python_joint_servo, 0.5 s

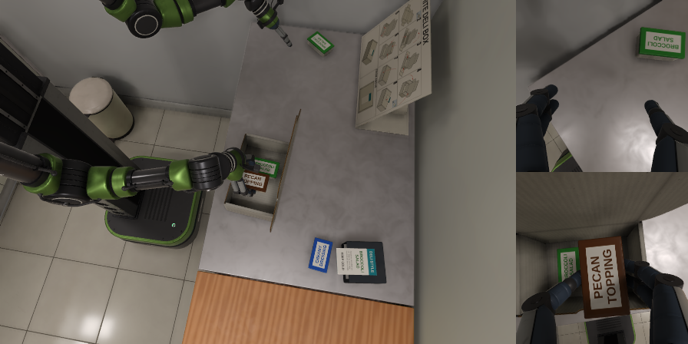R joints -11 6 93 34 -68 95, 594 -76 132, 41 -5 -91, -11 -99 0, 48, tips 0 -31 145, 12 34 147, -12 34 147. L joints 37 20 67 40 -61 82, 596 545 83, 26 30 -92, 76 -65 0, 124, tips 0 71 146, 12 -70 146, -12 -70 147. Torso joints 844. Base. Camera 674 -381 1084, -6 33 -94, 99 14 -2
right.servo_j([-0.200, 0.107, 1.631, 0.590, -1.188, 1.659])
right.gripper.move(0.048)
right.move_thumb(0.000, -0.031, 0.145)
right.move_index(0.012, 0.034, 0.147)
right.move_middle(-0.012, 0.034, 0.147)
left.servo_j([0.644, 0.343, 1.170, 0.697, -1.069, 1.429])
left.gripper.move(0.124)
left.move_thumb(0.000, 0.071, 0.146)
left.move_index(0.012, -0.070, 0.146)
left.move_middle(-0.012, -0.070, 0.147)
torso.move(0.844)
base.move(0.000, 0.000, 0.000)

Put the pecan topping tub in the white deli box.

right.servo_j([-0.197, 0.149, 1.353, 0.658, -0.995, 1.510])
right.gripper.move(0.033)
right.move_thumb(0.000, -0.020, 0.142)
right.move_index(0.012, 0.023, 0.145)
right.move_middle(-0.012, 0.025, 0.145)
left.move_thumb(0.000, 0.071, 0.145)
